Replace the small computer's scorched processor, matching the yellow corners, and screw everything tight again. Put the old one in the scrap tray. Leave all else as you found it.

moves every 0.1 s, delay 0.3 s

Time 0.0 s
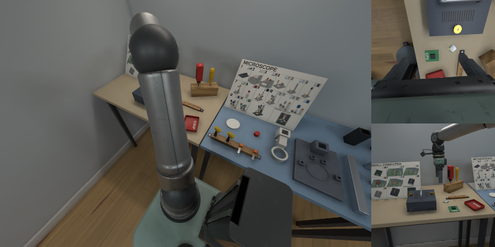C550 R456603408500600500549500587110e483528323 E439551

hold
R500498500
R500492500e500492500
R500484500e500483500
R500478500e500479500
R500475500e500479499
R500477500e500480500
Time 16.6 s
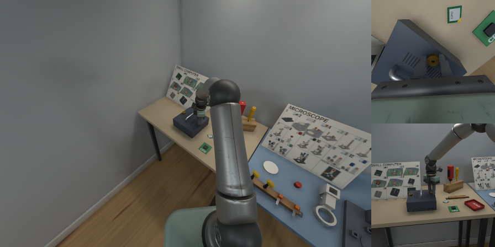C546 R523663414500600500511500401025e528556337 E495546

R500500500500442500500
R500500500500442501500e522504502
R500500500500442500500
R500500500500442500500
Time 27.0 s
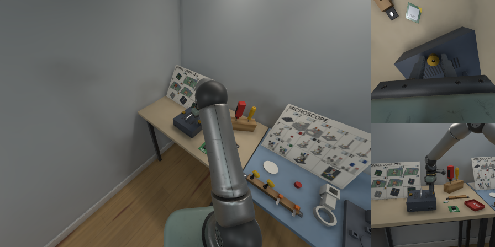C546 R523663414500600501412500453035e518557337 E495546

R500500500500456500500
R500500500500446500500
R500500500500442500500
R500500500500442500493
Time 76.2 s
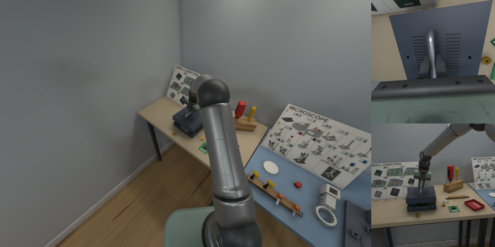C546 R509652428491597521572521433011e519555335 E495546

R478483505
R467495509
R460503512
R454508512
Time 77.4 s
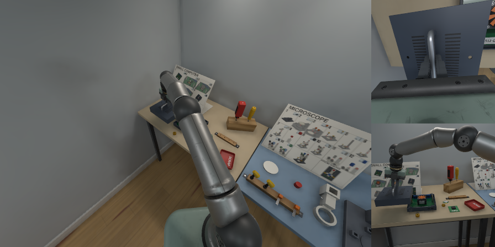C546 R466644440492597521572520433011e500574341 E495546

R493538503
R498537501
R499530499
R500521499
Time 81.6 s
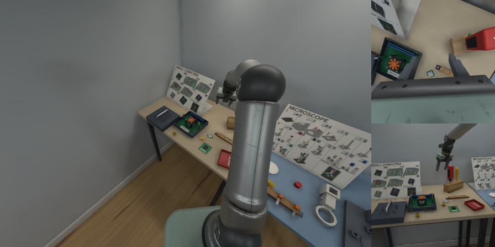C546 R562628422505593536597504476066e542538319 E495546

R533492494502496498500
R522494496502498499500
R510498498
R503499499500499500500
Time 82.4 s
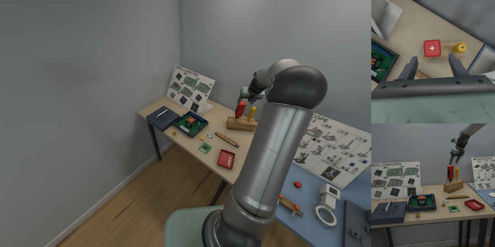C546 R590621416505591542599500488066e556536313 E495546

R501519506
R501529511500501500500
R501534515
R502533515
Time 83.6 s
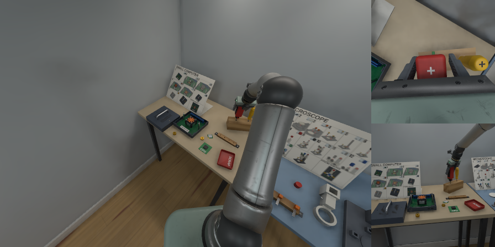C546 R591643425505591542599500487066e560548326 E495546

R500500500500500500460
R500500500500500500460
R500500500500500500490
R500500500500500500490
R500500500500500500490
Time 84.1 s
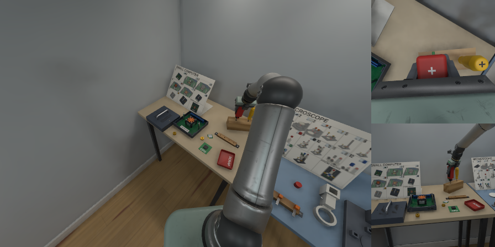C546 R591643425505591542599500487042e560548326 E495546

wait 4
R500488500
R500475500
R500461500
R500455500
R498459500
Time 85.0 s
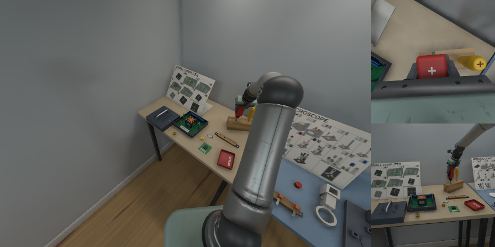C546 R591640425505591542599500487042e560548325 E495546

R494469500
R484482500500499500500
R473491500500497500500
R461497501500496500500
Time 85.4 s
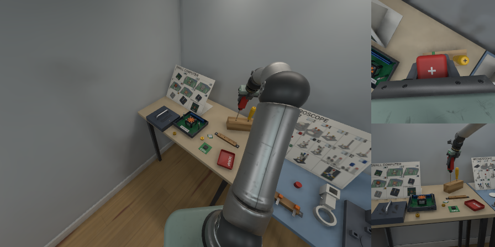C546 R591623425505591542599500487042e557543321 E495546

R453498501500495500500
R448499500500495500500
R447499500500495500500
R447499501500495500500
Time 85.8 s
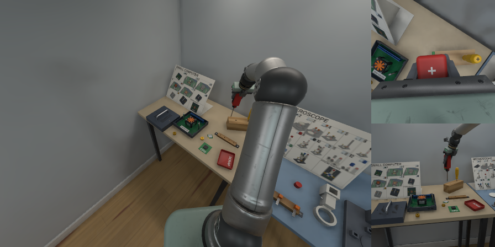C546 R577620426503591542600500491042e552539318 E495546

R448499501501495500500
R448498500501495500500
R447498500500495500500
R447499501500495500500
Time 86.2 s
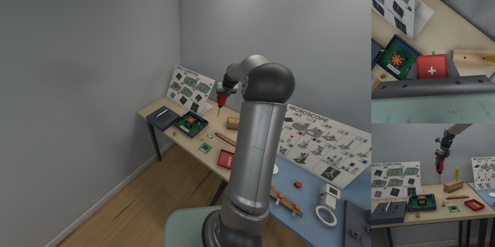C546 R554619426500590543600500499042e543536317 E495546

R448499501500495500500
R450499500500495500500
R453500500500495500500
R463503500500496501500
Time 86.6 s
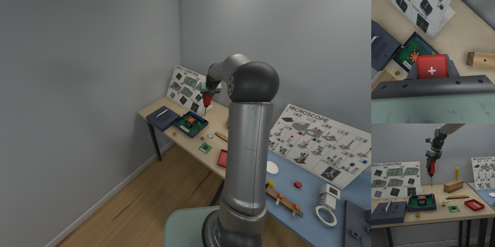C546 R530619427497590543600500507042e535535316 E495546

R475506500500497501500
R488510500
R495512500
R499509500
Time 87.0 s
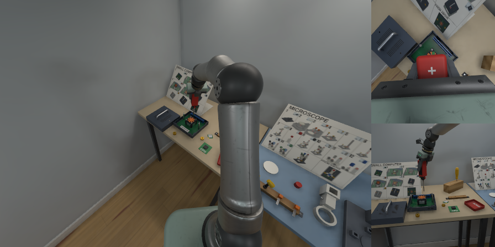C546 R512620427494590543599500513042e528537317 E495546

hold
hold
hold
R500499491
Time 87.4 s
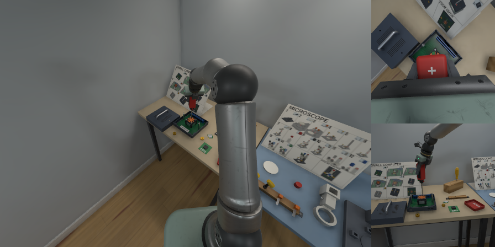C546 R510625427493590543599500514042e526538319 E495546

R500500484501500499500
R500501484
R500504489
R500509494
R500512497
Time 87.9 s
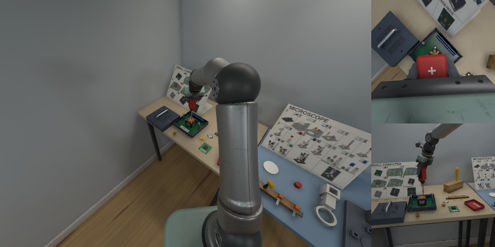C546 R510625424494590543599500514042e526536316 E495546

R500513499
R500511500
R501509500
hold
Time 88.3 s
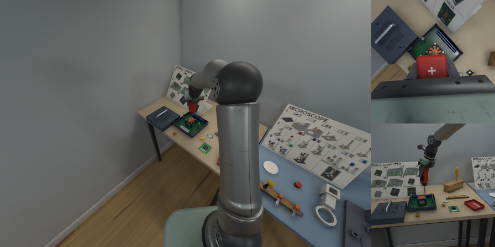C546 R510629421494590543599499514042e526535315 E495546

hold
hold
hold
hold
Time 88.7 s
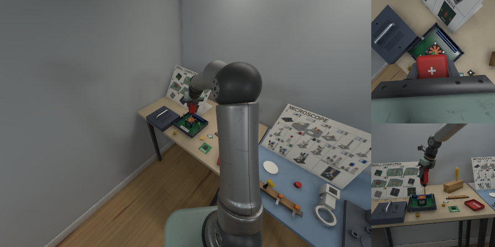C546 R509630421494590544599500514042e526536316 E495546

hold
hold
hold
hold
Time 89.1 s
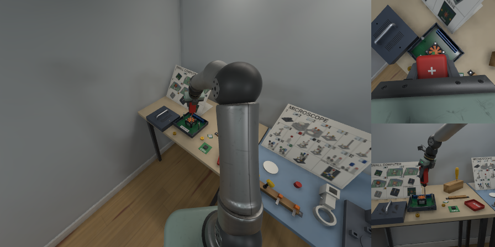C546 R509629421494590544599500514042e526536316 E495546

hold
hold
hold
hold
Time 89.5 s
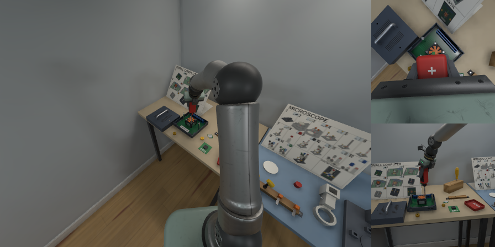C546 R509629421494590544599500514042e526535316 E495546

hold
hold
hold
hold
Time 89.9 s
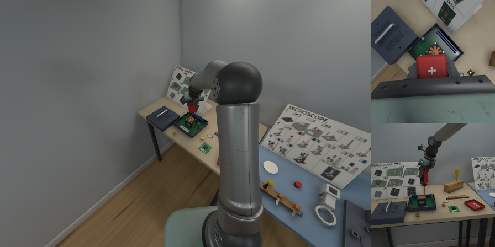C546 R509629421494590544599500514042e526535316 E495546

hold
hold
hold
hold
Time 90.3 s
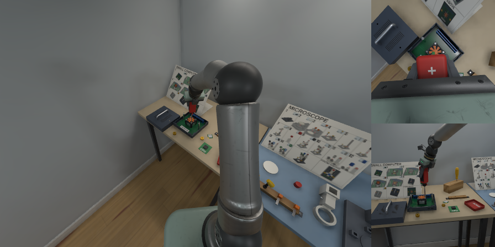C546 R509629421494590544599500514042e526535316 E495546

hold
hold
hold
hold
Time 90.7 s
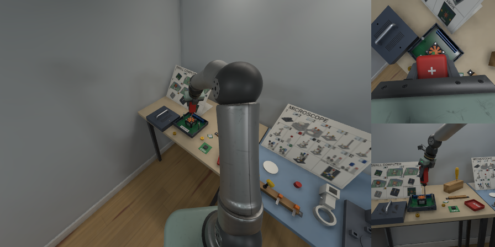C546 R509629421494590544599500514042e526535316 E495546

R500503500
R500494501
R502489502
R505487505
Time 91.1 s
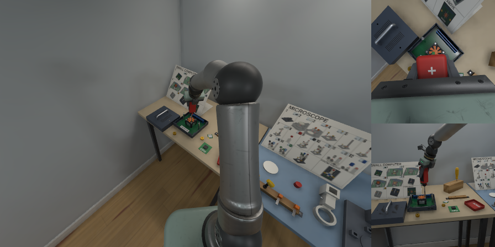C546 R509629421494590544599500514042e526535316 E495546

R511493512
R516498518
R517500518
R514501515
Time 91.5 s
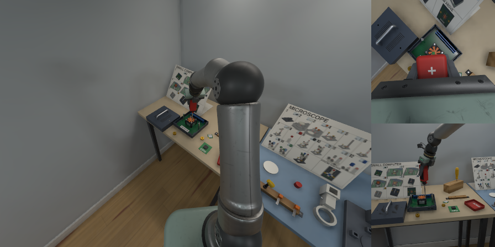C546 R511625422494590543599499514042e526535315 E495546

R508507508
R503512503
R501514500
R500513500
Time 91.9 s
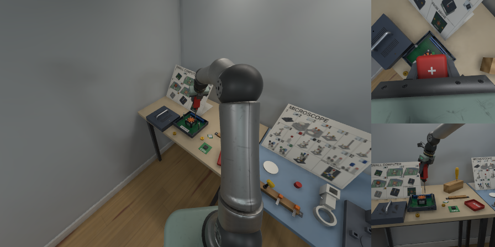C546 R517625429494590543599499514042e529539320 E495546

R500509500
R500509500
hold
hold
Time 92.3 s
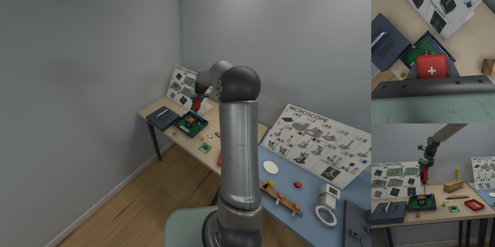C546 R518630430494590543599500514042e530540323 E495546

hold
hold
hold
hold
